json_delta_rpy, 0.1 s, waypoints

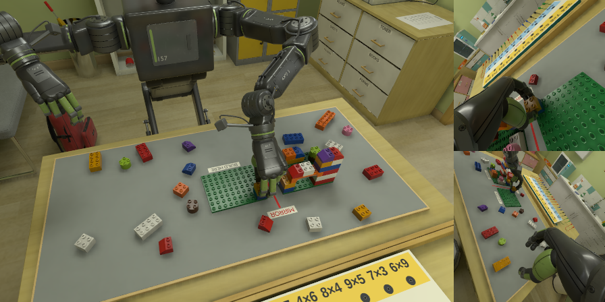R 372 -328 207, -1 0 -100, 82 58 -1, 48, tips 15 16 125, 24 78 125, 7 78 125, -10 40 66, -21 39 59. L 629 117 53, 1 1 -100, -100 2 -1, 25, tips 16 -28 123, 24 -68 125, 7 -69 125, -10 -43 56, -22 -42 51. Base. Camera 1051 -123 673, -66 22 -71, 31 95 1

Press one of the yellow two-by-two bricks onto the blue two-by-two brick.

{"right": {"position": {"x": 0.1, "y": 5.2, "z": -7.3}, "rotation": {"roll": 0.1, "pitch": 0.1, "yaw": 2.0}, "thumb": {"thumb_x": 0.0, "thumb_y": 0.1, "thumb_z": 0.0}, "index": {"index_x": 0.0, "index_y": 0.2, "index_z": 0.0}, "middle": {"middle_x": 0.0, "middle_y": -0.1, "middle_z": 0.0}, "little": {"little_x": 0.2, "little_y": 0.0, "little_z": 0.1}}, "left": {"position": {"x": 0.2, "y": 0.2, "z": -0.3}, "rotation": {"roll": 0.0, "pitch": -0.1, "yaw": -0.3}, "grip": 0.11, "thumb": {"thumb_x": 3.0, "thumb_y": -31.0, "thumb_z": -12.0}, "index": {"index_x": -2.0, "index_y": 16.0, "index_z": -5.0}, "middle": {"middle_x": -2.0, "middle_y": 16.0, "middle_z": -6.0}, "ring": {"ring_x": -0.2, "ring_y": 0.6, "ring_z": -0.3}, "little": {"little_x": 0.7, "little_y": 0.8, "little_z": 1.7}}, "base": {"forward": 0.0, "left": 0.4, "turn_left": 0.0}}
